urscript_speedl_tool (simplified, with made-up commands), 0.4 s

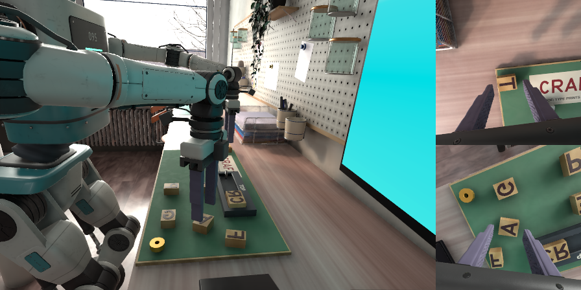R -19 303 458, 0 100 0, 37 0 93, 58. L 57 297 973, 0 100 0, 17 0 -99, 58. Base. Camera 1104, 1 32 95, 100 -4 0

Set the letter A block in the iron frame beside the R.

right: speedl(in_tool([-0.002, 0.002, 0.068, 0.00, 0.00, 0.00]), a=5)
right: rq_move(139)
left: speedl(in_tool([0.000, 0.000, 0.000, 0.00, 0.00, 0.00]), a=5)
left: rq_move(139)
set_base([0.000, 0.000, 0.000])
